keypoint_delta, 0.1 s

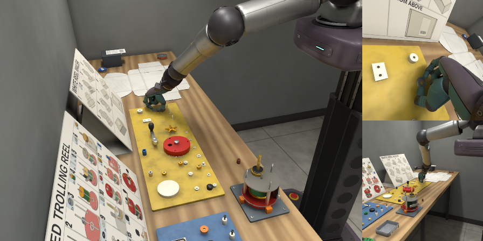R -130 610 1071, -2 100 0, -85 -2 52, 12, tips 17 27 107, 18 65 108, 7 44 67, -10 40 59, -21 40 54. Base. Camera 614, -1 53 85, 100 3 0

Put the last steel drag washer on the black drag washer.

R500492500491500507511501494t500504499i501494498m500500498r500501498l500501499 B500500500
